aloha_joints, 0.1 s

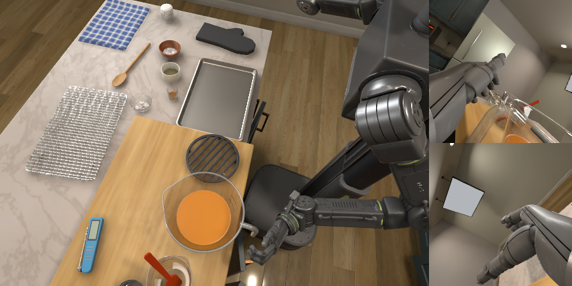R joints 53 34 -17 113 -112 50 -77, 555 -101 586, 12 98 17, 99 -10 -13, 81, tips 13 -10 103, 18 89 104, 3 90 105, -11 90 102, -24 88 86. L joints -53 5 21 120 77 50 19, 232 475 178, 93 37 -3, 33 -87 -36, 0, tips 54 -80 67, 20 -68 88, 4 -71 93, -11 -65 89, -26 -58 77. Torso joints 918. Camera 303 630 881, 14 -47 -87, -92 -38 6
[-0.921, 0.086, 0.363, 2.097, 1.338, 0.869, 0.326, 0.00, 0.054, -0.080, 0.067, 0.020, -0.068, 0.088, 0.004, -0.071, 0.093, -0.011, -0.065, 0.089, -0.026, -0.058, 0.077, 0.920, 0.597, -0.296, 1.965, -1.952, 0.873, -1.352, 1.00, 0.013, -0.010, 0.103, 0.018, 0.089, 0.104, 0.003, 0.090, 0.105, -0.011, 0.090, 0.102, -0.024, 0.088, 0.086, 0.918]

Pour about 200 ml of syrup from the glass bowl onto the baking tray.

[-0.854, 0.066, 0.321, 2.092, 1.505, 0.951, 0.285, 0.00, 0.054, -0.081, 0.067, 0.020, -0.068, 0.089, 0.004, -0.070, 0.093, -0.011, -0.065, 0.089, -0.026, -0.058, 0.077, 0.920, 0.597, -0.296, 1.965, -1.952, 0.873, -1.352, 1.00, 0.013, -0.010, 0.103, 0.018, 0.089, 0.104, 0.003, 0.090, 0.105, -0.011, 0.090, 0.102, -0.024, 0.088, 0.086, 0.918]
